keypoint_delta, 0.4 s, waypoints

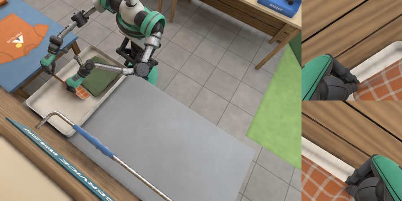R -621 1045 654, -7 93 -35, -53 -33 -78, 0, tips 15 47 123, 22 52 126, 4 49 126, -13 47 122, -28 49 109. L -468 1038 537, -35 93 -15, 62 35 71, 0, tips 15 -49 123, 23 -54 127, 5 -49 125, -13 -47 122, -28 -49 109. Base. Camera 1234, 5 91 41, 100 -6 0

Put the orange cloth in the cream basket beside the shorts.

R459575443491498496490497497t506534479i496474487m502488493r500501500l500500500 L455577434491498497491496498t506466479i496528487m500511494l500500500 B500500500
